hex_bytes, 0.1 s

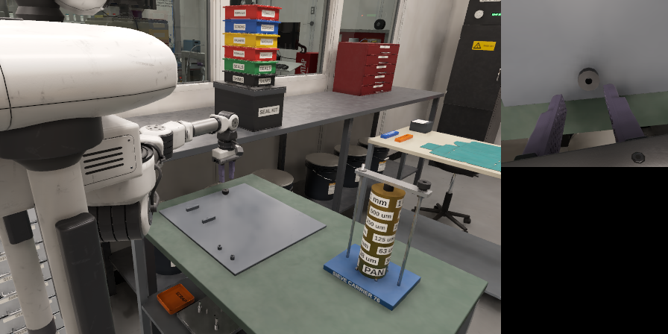R -72 521 1198, 0 100 1, -67 0 -74, 40. Base. Camera 1440, 1 37 93, 100 -4 0

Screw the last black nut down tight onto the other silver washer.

7F77FE80980180D7E6A2D800800800
